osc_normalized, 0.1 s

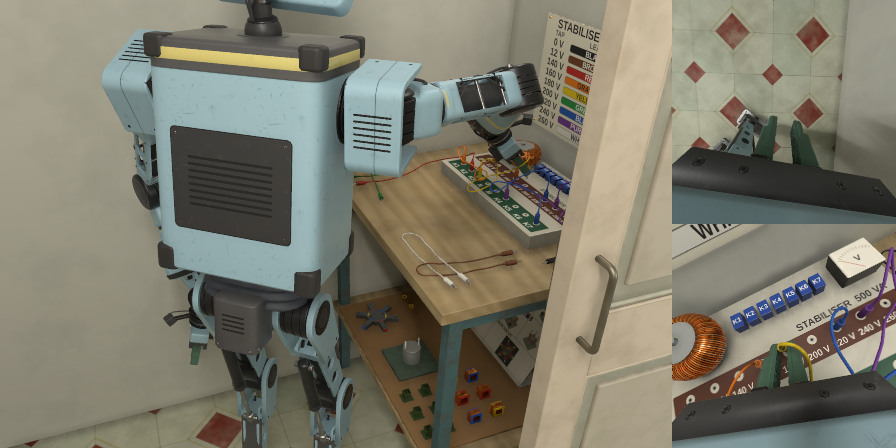R 579 -486 909, 25 -57 -78, -91 -40 1, 10. L 34 288 474, -15 21 -97, 88 47 -4, 20. Base. Camera -1054 -537 1682, 80 30 -52, 34 -94 -2

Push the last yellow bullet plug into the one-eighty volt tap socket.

[0.001, -0.002, -0.001, 0.000, 0.000, 0.000, 0.99, 0.000, 0.000, 0.000, 0.000, 0.000, 0.000, 0.63, 0.000, 0.000, 0.000]
